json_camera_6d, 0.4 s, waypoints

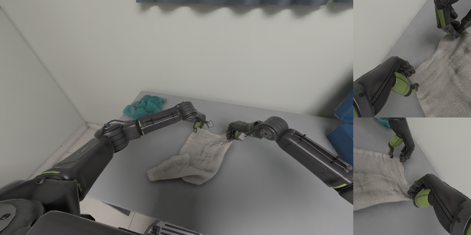R 270 106 636, -1 70 71, -33 -68 66, 0, tips 17 51 119, 22 57 125, 4 56 124, -13 52 122, -28 54 109. L 119 62 716, -1 71 71, -62 55 -56, 30, tips 15 -24 124, 21 -70 125, 4 -70 125, -12 -70 121, -28 -73 110. Base. Head 13 45. Camera 1339, 0 -70 -71
{"right": {"position": [0.270, 0.106, 0.636], "rotation": [-0.943, 0.228, -0.243, -0.333, -0.675, 0.658], "gripper": 0.000, "thumb": [0.017, 0.051, 0.119], "index": [0.022, 0.057, 0.125], "middle": [0.004, 0.056, 0.124], "ring": [-0.013, 0.052, 0.122], "little": [-0.028, 0.054, 0.109]}, "left": {"position": [0.119, 0.062, 0.716], "rotation": [0.781, 0.444, -0.439, -0.625, 0.549, -0.555], "gripper": 0.030, "thumb": [0.015, -0.024, 0.124], "index": [0.021, -0.070, 0.125], "middle": [0.004, -0.070, 0.125], "ring": [-0.012, -0.070, 0.121], "little": [-0.028, -0.073, 0.110]}, "base": [0.000, 0.000, 0.000], "head": [0.218, 0.788]}

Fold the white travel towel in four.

{"right": {"position": [0.270, 0.106, 0.636], "rotation": [-0.943, 0.227, -0.243, -0.332, -0.675, 0.658], "gripper": 0.000, "thumb": [0.019, 0.064, 0.113], "index": [0.020, 0.043, 0.119], "middle": [0.004, 0.050, 0.121], "ring": [-0.013, 0.052, 0.122], "little": [-0.028, 0.054, 0.109]}, "left": {"position": [0.120, 0.066, 0.720], "rotation": [0.781, 0.444, -0.439, -0.624, 0.551, -0.554], "gripper": 0.030, "thumb": [0.015, -0.024, 0.124], "index": [0.021, -0.070, 0.125], "middle": [0.004, -0.070, 0.125], "ring": [-0.013, -0.070, 0.122], "little": [-0.028, -0.073, 0.110]}, "base": [0.000, 0.000, 0.000], "head": [0.215, 0.788]}
